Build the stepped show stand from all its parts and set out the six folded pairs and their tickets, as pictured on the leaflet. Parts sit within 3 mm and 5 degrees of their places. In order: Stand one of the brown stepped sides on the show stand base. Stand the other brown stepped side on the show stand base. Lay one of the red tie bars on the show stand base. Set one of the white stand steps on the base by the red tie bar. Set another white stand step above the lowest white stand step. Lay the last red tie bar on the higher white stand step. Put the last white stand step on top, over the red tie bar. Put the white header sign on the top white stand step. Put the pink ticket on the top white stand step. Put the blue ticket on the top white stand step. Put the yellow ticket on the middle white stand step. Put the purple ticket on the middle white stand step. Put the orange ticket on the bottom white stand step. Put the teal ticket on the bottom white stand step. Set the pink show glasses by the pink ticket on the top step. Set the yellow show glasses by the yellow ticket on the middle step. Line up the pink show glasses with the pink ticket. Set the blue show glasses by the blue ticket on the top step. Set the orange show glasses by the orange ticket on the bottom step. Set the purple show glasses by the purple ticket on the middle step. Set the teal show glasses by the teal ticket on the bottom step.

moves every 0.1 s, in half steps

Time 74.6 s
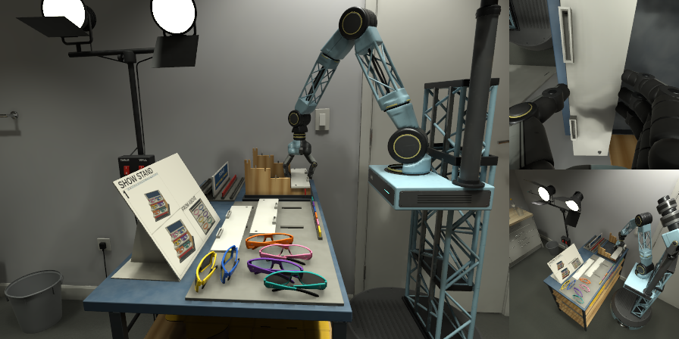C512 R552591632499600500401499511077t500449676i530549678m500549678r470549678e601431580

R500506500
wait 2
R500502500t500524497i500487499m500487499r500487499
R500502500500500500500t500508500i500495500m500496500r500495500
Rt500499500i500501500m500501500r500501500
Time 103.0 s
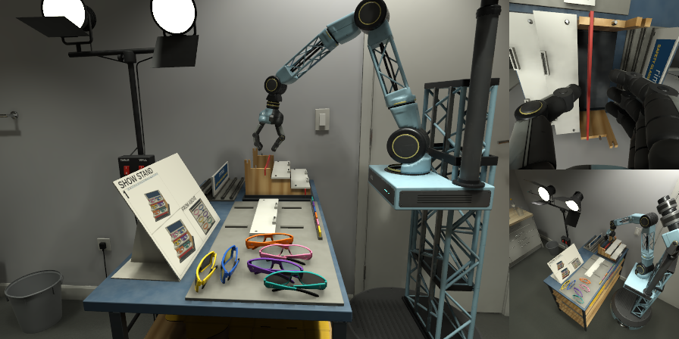C512 R513552618484599502402484510045t500465676i530533678m500533678r470533678e612426572

R491528386498500493500t500488500i500512500m500512500r500511500
R491530384498500493500t500488500i500511500m500511500r500511500
R491532386498500495500t500488500i500511500m500511500r500511500
R491534386498500495500t500490500i500509500m500509500r500510500
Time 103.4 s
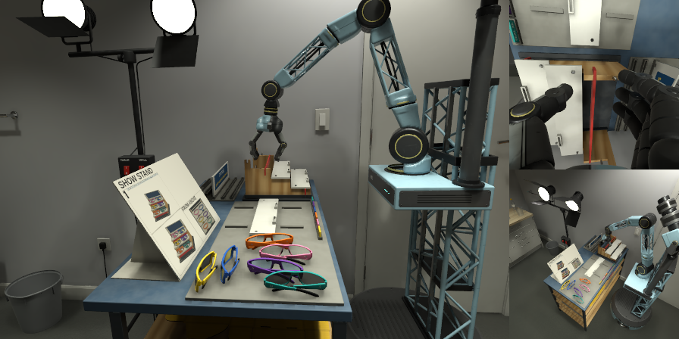C512 R511559593489599502401489511072t500452676i530547678m500547678r470547678e610425566

R490534388500500494500i500506500m500506500
R490534388499500496500
R491534386498500495500
R492538388498500495500
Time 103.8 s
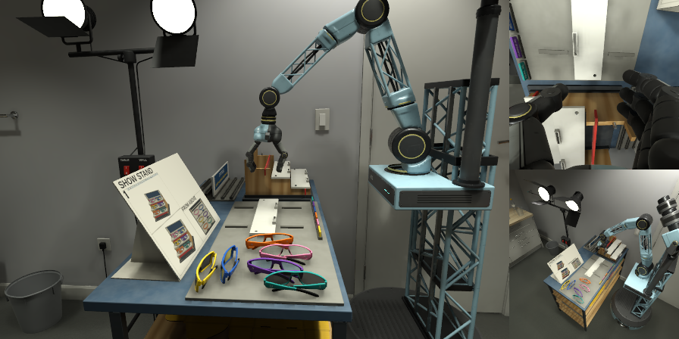C512 R509567568493600501401493511083t500446676i530552678m500552678r470553678e604427561

R491542390498500495500
R493550397498500495500
R491558407499500496500
R494566423499498496500e441526487
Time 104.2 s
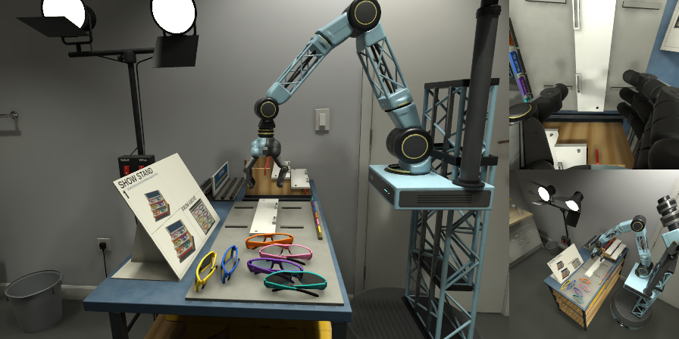C512 R507578545497600501401497511084t500445676i530553678m500553678r470553678e594431556

R496572441
R498570465498500499500
R499560485
R499538497
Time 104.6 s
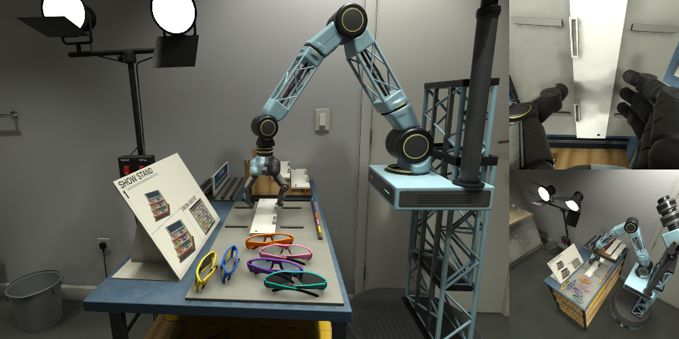C512 R506593536499600501401499511084t500445676i530553678m500553678r470553678e582437554

R499514502
R502502501
hold
hold
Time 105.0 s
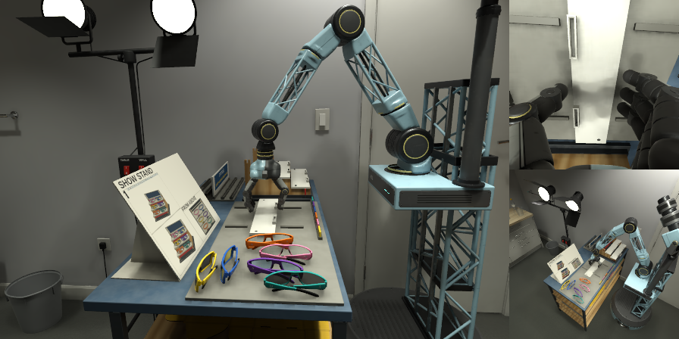C512 R506595537499600501401499511084t500445676i530553678m500553678r470553678e580438554

R500514500
R500530500
R500536500
R500532500
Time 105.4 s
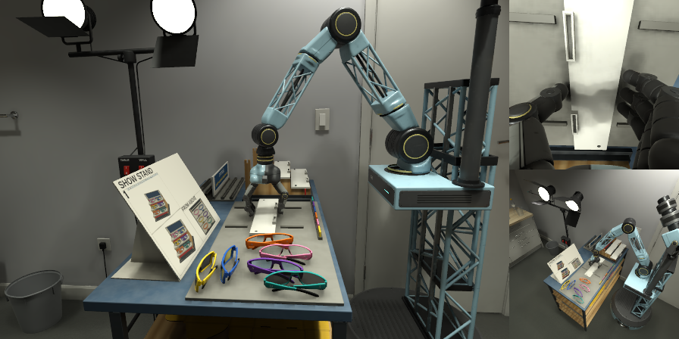C512 R506600537499600501401499511084t500445676i530553678m500553678r470553678e577440553

R502518501
R500506500
Rt500502500i500498500m500498500r500498500
Rt500505500i500495500m500495500r500494500
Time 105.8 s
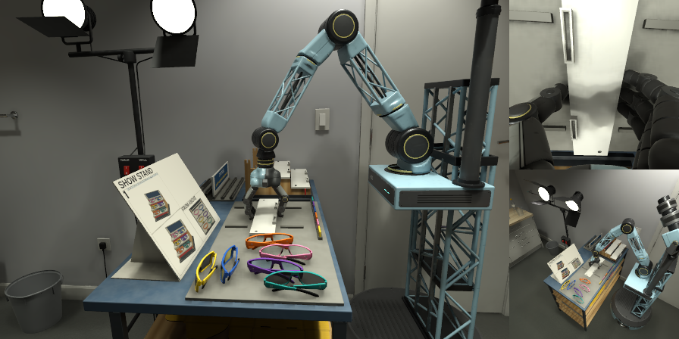C512 R506602537499600501401499511084t500445676i530552678m500552678r470553678e575441553

Rt500508500i500491500m500491500r500491500
Rt500511500i500489500m500489500r500489500
Rt500511499i500496500m500496500r500496500
Rt500523497i500492499m500492499r500492499
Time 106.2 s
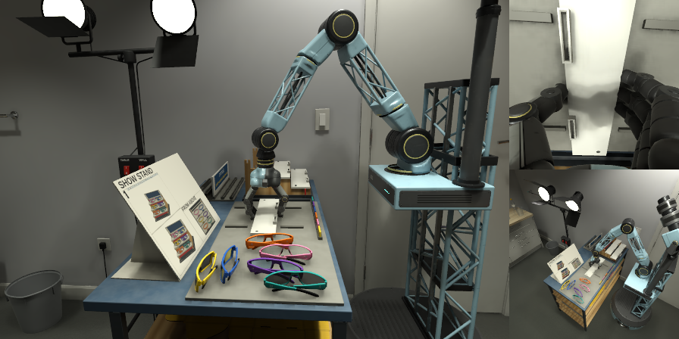C512 R506602537499600501401499511078t500446676i530548678m500548678r470548678e575441553

R500498500t500533493i500487498m500487498r500487498
R500484500t500532494m500486498
R500466500t500532494i500483498m500483498r500483498
R500456500
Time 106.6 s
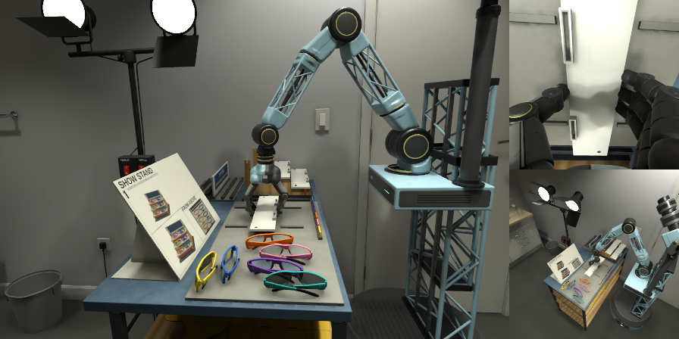C512 R506597537498600501401498511077t500449676i530549678m500549678r470549678e578440553

R500460500
R500476500
hold
hold
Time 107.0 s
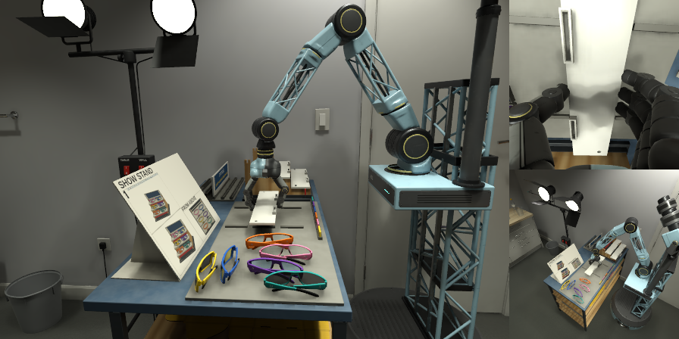C512 R506593536498600501401498511077t500449676i530549678m500549678r470549678e581437553

hold
R500472500
R499440502
R502408511
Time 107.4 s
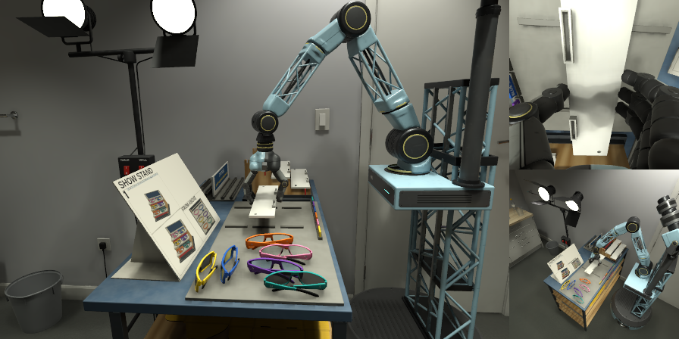C512 R506585537498600501401498511077t500449676i530549678m500549678r470549678e586435554

R502390524
R502386548
R502396569
R502416592
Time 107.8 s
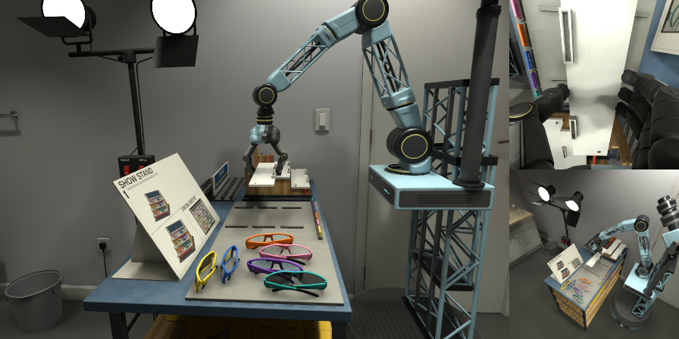C512 R507561549498600500401498511077t500449676i530549678m500549678r470549678e602428556

R501434607
R501454620
R501468624
R503478627
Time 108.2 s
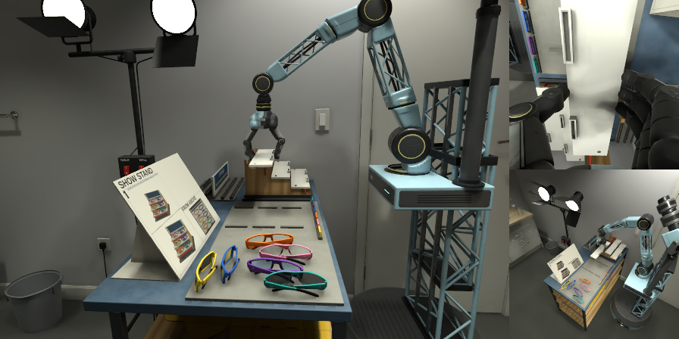C512 R507552575498600500401498511077t500449676i530549678m500549678r470549678e608426561

R504480629
R504482627
R503482627
R503486627501500498500
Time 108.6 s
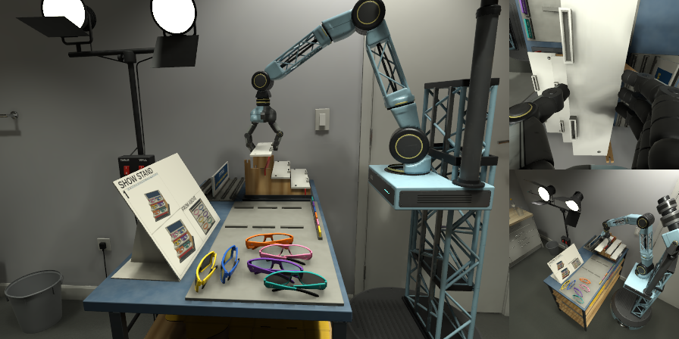C512 R508548603499600500401499511077t500449676i530549678m500549678r470549678e607427568

R502490629
R503504625
R503518618
R504542595
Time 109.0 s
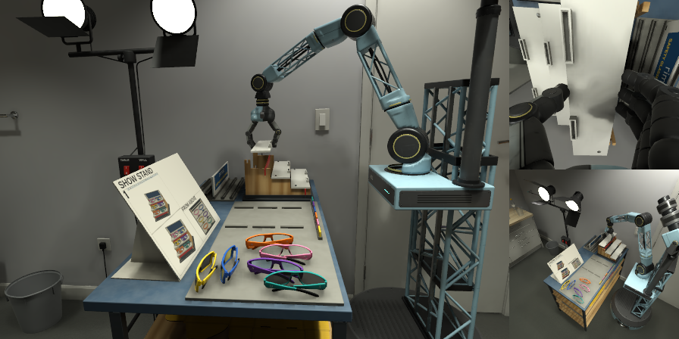C512 R509550630499600500401499511077t500449676i530549678m500549678r470549678e601431578

R502562569e470524547
R500564534
R500554511
R501532498
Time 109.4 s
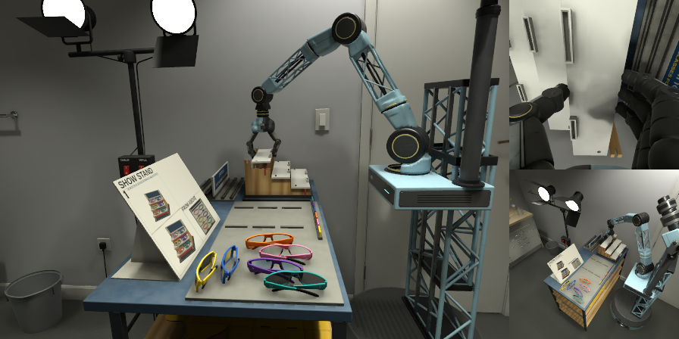C512 R509563637500600500401500511077t500449676i530549678m500549678r470549678e595435586

hold
hold
hold
R500502500
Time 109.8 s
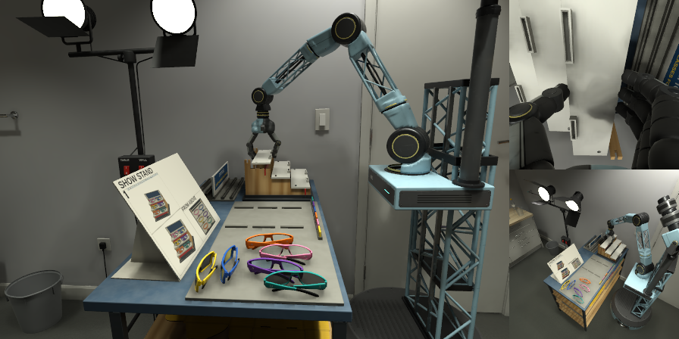C512 R509564637499600500401499511077t500449676i530549678m500549678r470549678e595435586

R500504500501500503500
R500506500
R501506498
R498506499
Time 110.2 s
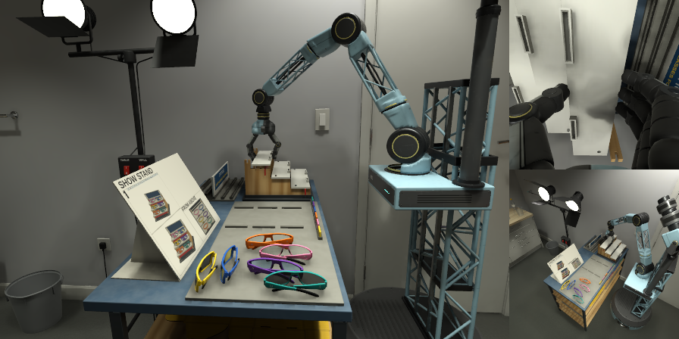C512 R509565637498600501401498511077t500449676i530549678m500549678r470549678e595435586

R494504500
R493502502
R494502500
R498504499
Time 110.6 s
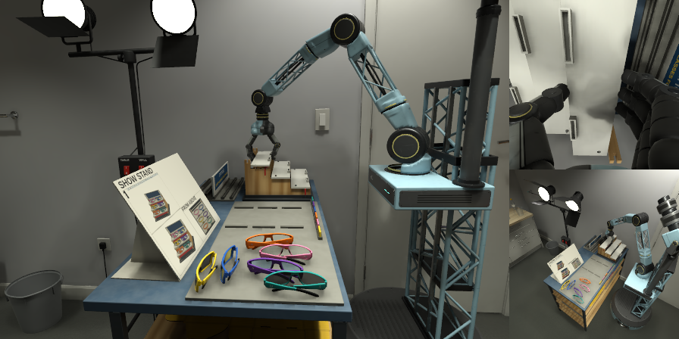C512 R508566637498600501401498511077t500449676i530549678m500549678r470549678e594436587

R502510501
R502512501
R500510500
R500506500
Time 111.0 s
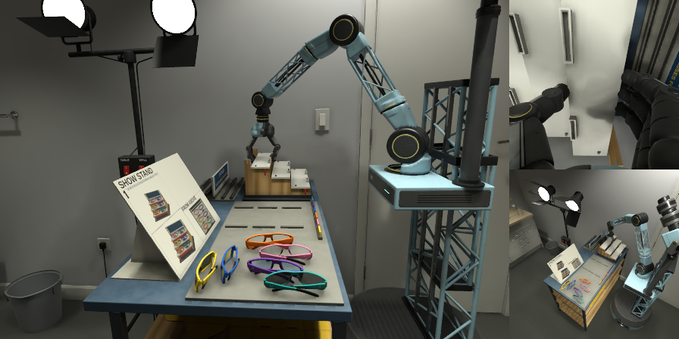C512 R508568637498600501401498511077t500449676i530549678m500549678r470549678e593437587

R500506500
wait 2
Rt500516498i500491499m500491499r500491499
Rt500501500i500499500m500499500r500499500
Rt500499500i500501500m500501500r500501500
hold
Rt500501500i500501500m500501500r500501500
Rt500499500i500501500m500501500r500501500
Rt500496500i500505500m500505500r500505500
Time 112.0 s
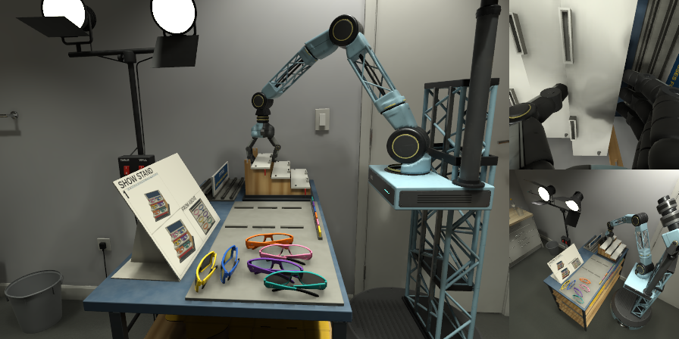C512 R508569637498600501401498511082t500446676i530551678m500551678r470551678e593437587

Rt500492500i500508500m500508500r500508500
Rt500494500i500506500m500506500r500506500
Rt500497500
hold
hold
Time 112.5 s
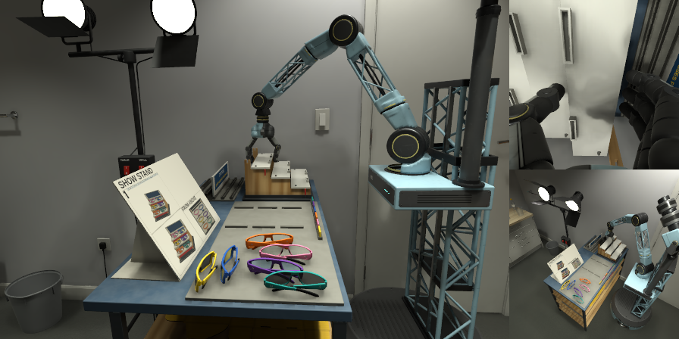C512 R508569637498600501401498511094t500440676i530557678m500557678r470557678e593437587

R500488500
R500468500
R493450502t500505500i500497500m500497500r500496500
R480444503499500502500t500508500i500493500m500493500r500493500
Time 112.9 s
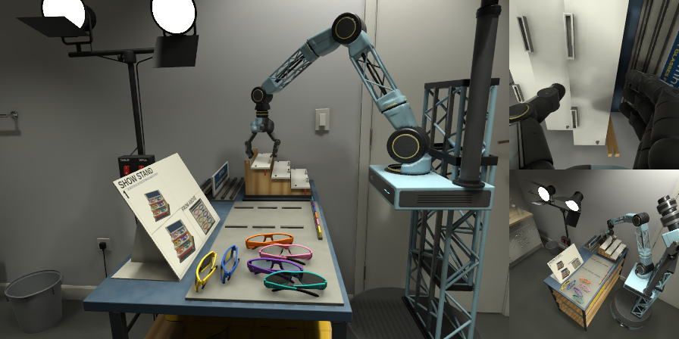C512 R507561637498600501401498511091t500442676i530556678m500556678r470556678e595435586

R457458506501500504500t500511500i500490500m500490500r500490500
R435484508501500504500t500512500i500489500m500489500r500489500
R424504510500500506500t500511500i500489500m500489500r500489500
R424514510500500506500t500511500i500489500m500488500r500488500
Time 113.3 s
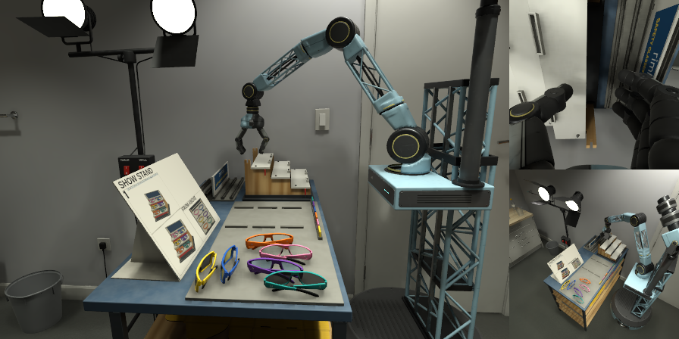C512 R493558639494600501401494511065t500455676i530543678m500543678r470543678e590438588

R431514509501500509500t500512500i500488500m500488500r500488500
R431518509501500509500t500512500i500488500m500488500r500488500
R431520509501502509500t500512500i500488500m500488500r500488500
R431520509501502509500t500512500i500488500m500489500r500489500
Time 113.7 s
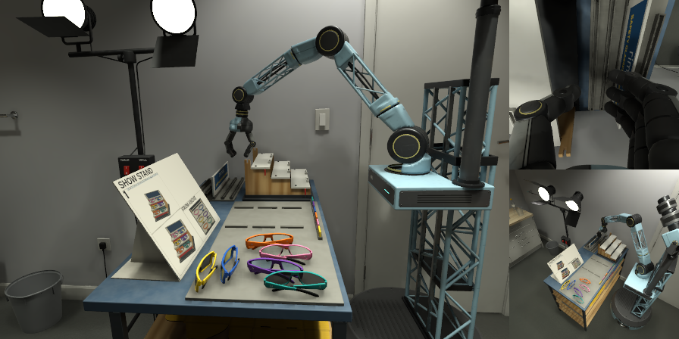C512 R477562641489599501401489512037t500468676i530529678m500528678r470528678e580445592

R433520509501500509500t500505500i500498500m500498500r500498500
R433524509502500507500t500508498i500496499m500496499r500496499
R435528508502500507500t500501500i500498500m500498500r500498500
R438530507502500507500t500504500i500495500m500495500r500495500
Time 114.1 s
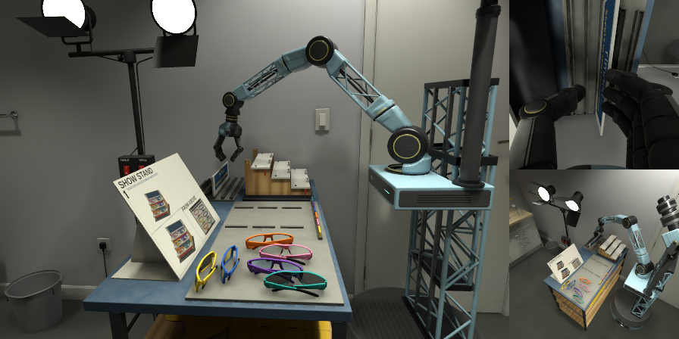C512 R462567643484599502402484511026t500474675i530524678m500524678r470524678e571454595

R449532507502500507500t500504499i500498499m500498499r500498499
R459536506t500515495i500492498m500492498r500493498
R475528504501500504500t500501500i500498500m500498500r500499500
Rt500504499i500498500m500498500r500498500
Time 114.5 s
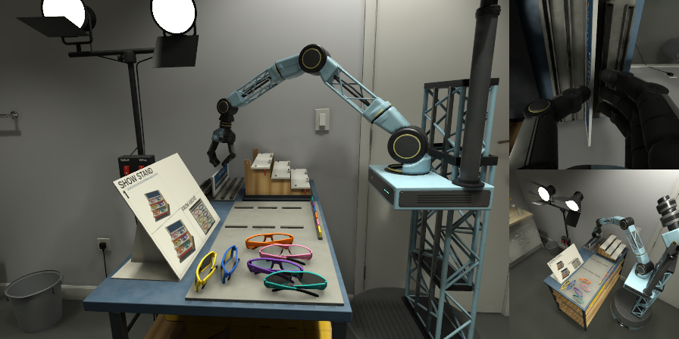C512 R455574644482598502402481511014t500482674i530519677m500519677r470520677e564461597

Rt500510496i500494498m500494498r500493498
R501498498t500496502i500501501m500501501r500501501
hold
hold
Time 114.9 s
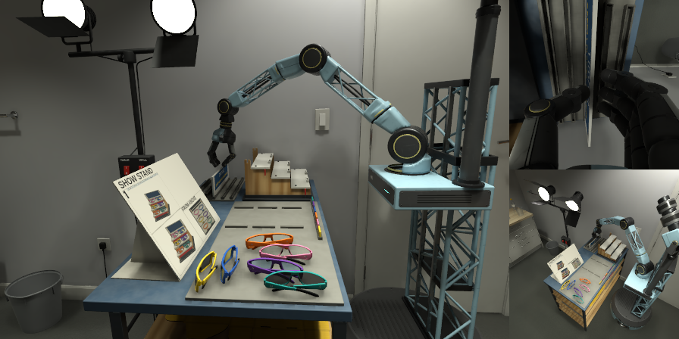C512 R455574644481598502403481511016t500480675i530519678m500519678r470519678e564461597

R500520500
R500542500i500501500m500501500
R500558500
R500560500
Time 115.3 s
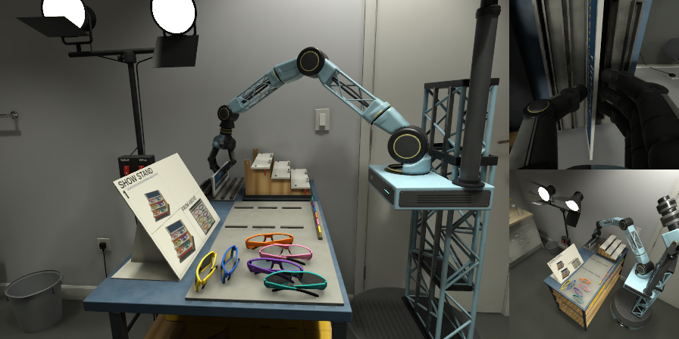C512 R455583644481598502402481511019t500478676i530520678m500520678r470520678e562463599

R500564500
R500564500
R502556501
R500542500
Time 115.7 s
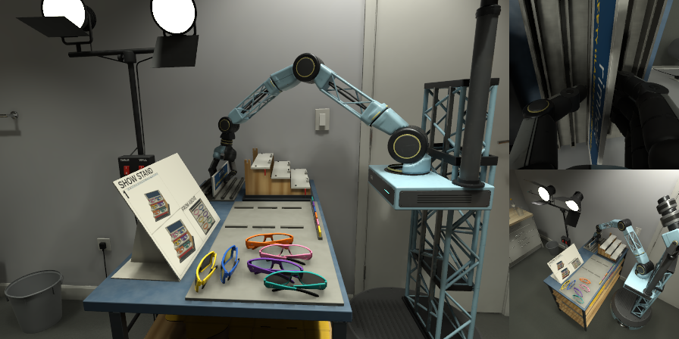C512 R455596644481598502402481511019t500478676i530520678m500520678r470520678e558469601

R500524500
hold
hold
Rt500501500i500498500m500498500r500498500
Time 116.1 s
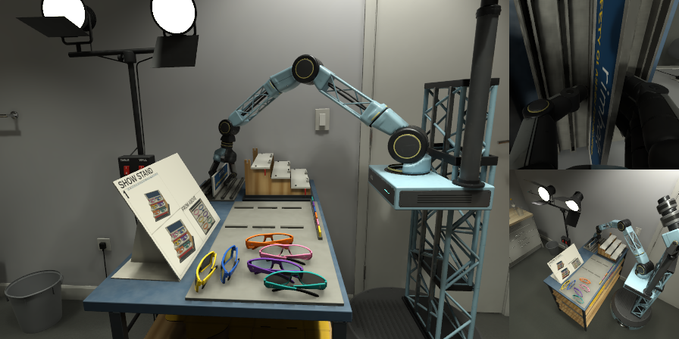C512 R455598644481598502403481511019t500478676i530520678m500520678r470520678e557470601

Rt500505500i500495500m500495500r500495500
Ri500495500
Rt500505500i500495500m500495500r500495500
Rt500505500i500495500m500495500r500495500
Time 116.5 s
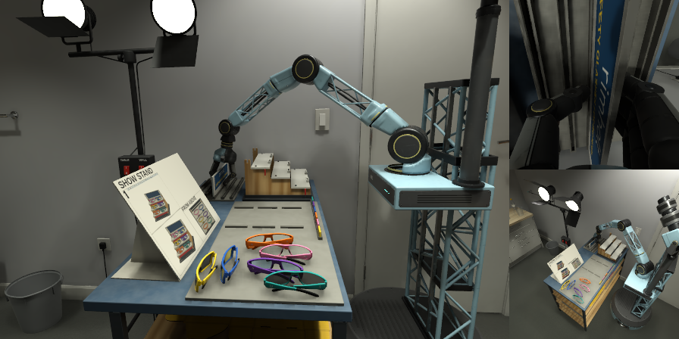C512 R455598644481598502403481511009t500483676i530515678m500515678r470515678e557470601

Rt500504500i500495500m500495500r500495500
Rt500505500i500495500m500495500r500495500
Rt500499500i500495500m500495500r500495500
Rt500504498i500498499m500498499r500498499
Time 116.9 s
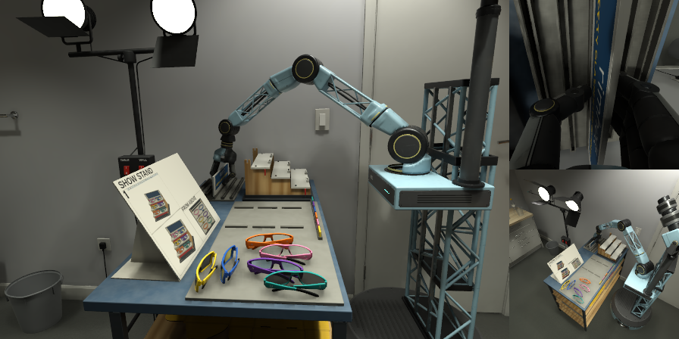C512 R455598644481598502403481511003t500484676i530510679m500511679r470511679e557470601

Rt500513494i500494497m500494497r500494497
Rt500522489i500491495m500491495r500491495
Rt500523488i500489495m500489495r500489495
R500496500
R500482500t500522489
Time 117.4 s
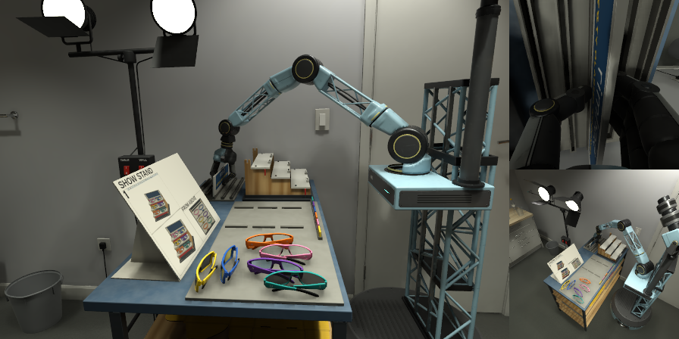C512 R455598644481598502403481511000t500486675i530510678m500510678r470510678e557470601

R500468500
R500464500i500489495
R500468500
R500480500
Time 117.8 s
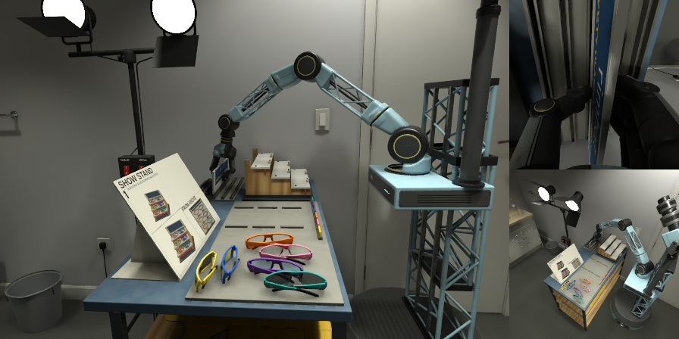C512 R455592644481598502403481511000t500487675i530510678m500510678r470510678e559467600

hold
hold
hold
R514476497
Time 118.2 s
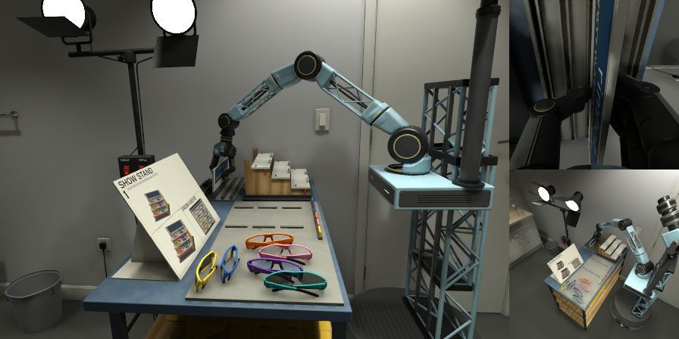C512 R455591644481598502403481511000t500487675i530510678m500510678r470510678e559467600

R532452495501500498500
R554428492
R567416491499500497500
R576408490499500496500
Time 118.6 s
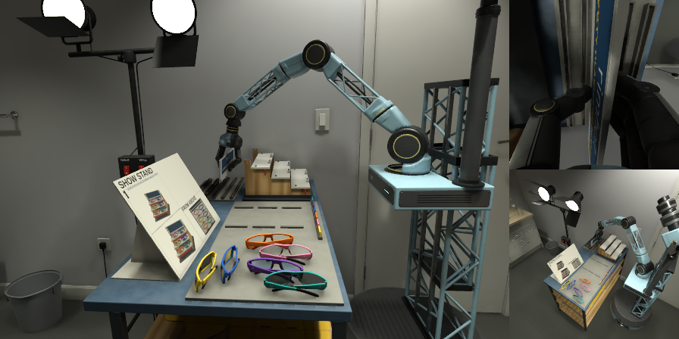C512 R465577642482598502402481511000t500487675i530510678m500510678r470510678e570455596

R583406490499500496500
R583408488498498495500
R586412487498498495500
R581424489499500496500
